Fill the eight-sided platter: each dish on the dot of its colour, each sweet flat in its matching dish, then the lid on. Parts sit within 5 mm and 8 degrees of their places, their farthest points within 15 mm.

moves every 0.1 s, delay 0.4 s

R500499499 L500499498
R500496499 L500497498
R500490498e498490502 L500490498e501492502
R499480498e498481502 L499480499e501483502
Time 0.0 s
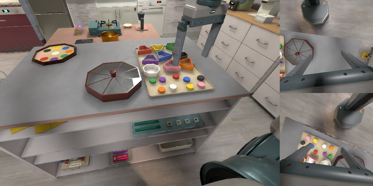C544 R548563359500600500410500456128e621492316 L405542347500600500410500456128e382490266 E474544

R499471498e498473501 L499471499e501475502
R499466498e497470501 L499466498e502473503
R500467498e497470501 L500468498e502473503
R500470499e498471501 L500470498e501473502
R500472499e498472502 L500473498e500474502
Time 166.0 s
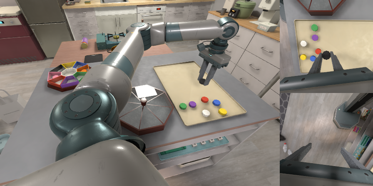C543 R632564188500600500453500588128e592493113 L580610386501600500460500592035e498553389 E562544

L417499525500489501500
L417499525499489501500
L417500525500489501500
L417499525500489500500
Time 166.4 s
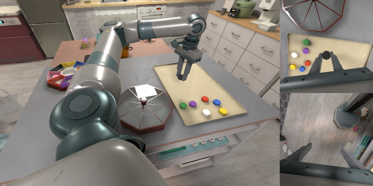C544 R632563188500600500453500588128e592492113 L553609394501600500449500586035e471552391 E562544

L418499525500489500500
L418498525500489500500
L418499525500489501500
L418499525500489501500
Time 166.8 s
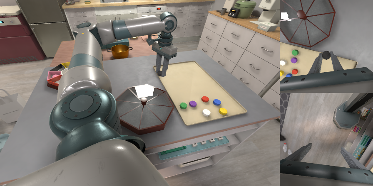C544 R632563188500600500453500588128e592492113 L526609402500600500439500579035e446552387 E562544

L418499525500489501500e451500469
L418499525500489501500e454502468
L417499525500489501500
L417499524500489501500
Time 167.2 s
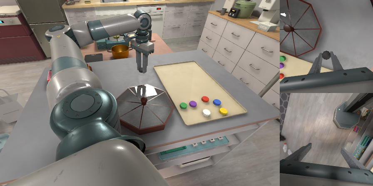C544 R632563188500600500453500588128e593492113 L502609410501600500430501572035e424552378 E562544

L418499524501489500500
L418498525501489500500e474501476
L418498525501489501500e479501479
L417499525500489501500e484501483
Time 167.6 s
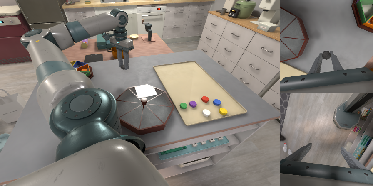C543 R633563189500600500453500588128e593493113 L472610420500600499421501561035e408552367 E562544

L417499525501489501500e488498487
L417499525501490501500e492500492
L418498525501491501500e497498496
L419498524501493501500
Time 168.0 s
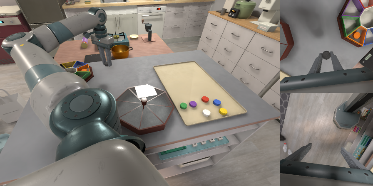C543 R633564189500600500453500588128e593493114 L445610428501600499414501551035e399552359 E562544

L422500524501495501500
L432503521501497501500
L444508517
L463515511
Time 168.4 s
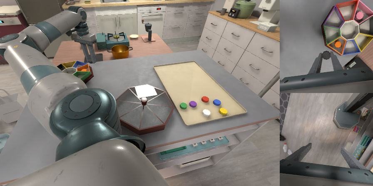C543 R633564189500600500453500588128e593493114 L418610436501600499409501541035e396552355 E562544

L478520506
L491516503
hold
hold
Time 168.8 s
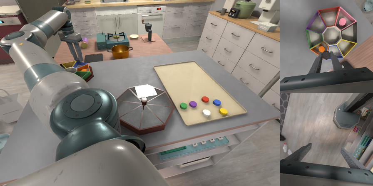C544 R633564189500600500453500588128e593493114 L396612443501600499407501537035e399551358 E562544

hold
hold
hold
hold
